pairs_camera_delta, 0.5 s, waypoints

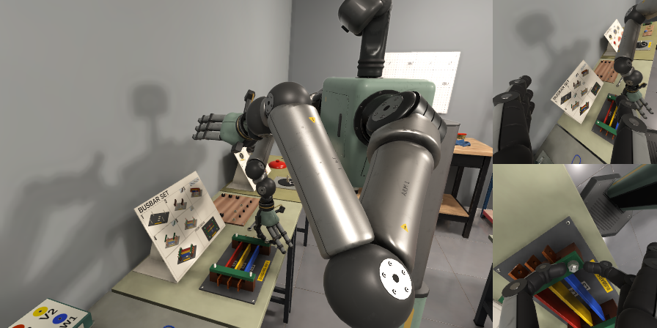R 86 314 1143, 5 96 26, 68 16 -72, 23, tips 0 -21 129, 23 103 129, 0 19 130, -23 103 129. L -55 -66 749, -39 9 91, 88 34 34, 126, tips 0 76 145, 23 -74 147, 0 -74 147, -23 -74 147. Base. Camera 1548, 1 -95 -31

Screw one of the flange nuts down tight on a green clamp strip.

R: position x=+0 y=+0 z=+1 rotation rx=+0.0 ry=-55.1 rz=-17.5 grip=-1 thumb thumb_x=+0 thumb_y=+0 thumb_z=+0 index index_x=+0 index_y=+0 index_z=+0 middle middle_x=+0 middle_y=+0 middle_z=+0 ring ring_x=+0 ring_y=-1 ring_z=+0 | L: position x=+0 y=+0 z=+0 | base forward=+0 left=+0 turn_left=+0.0
